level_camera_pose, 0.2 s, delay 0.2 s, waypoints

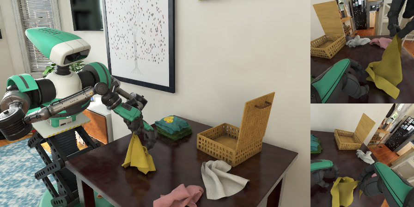R -98 421 914, 4 99 16, 98 -1 -20, 0, tips 17 41 123, 24 57 125, 6 54 124, -10 43 56, -22 42 51. L -74 552 1017, -17 86 -48, -94 0 34, 35, tips 15 -22 125, 23 -72 126, 6 -72 125, -10 -41 66, -21 -39 60. Camera 1352, -1 32 95, 100 3 0
R475605478504599516598499480000t500500500i500500500m500500500r500500500l500500500 L481638504483586452406500534035t500500500i500500500m500500500r500500500l500500500

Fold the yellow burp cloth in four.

R475604478504599513599498483000t500511496i498492497m500496498l501499501 L481638505483586452406500534039t500502500i500498500m500498500
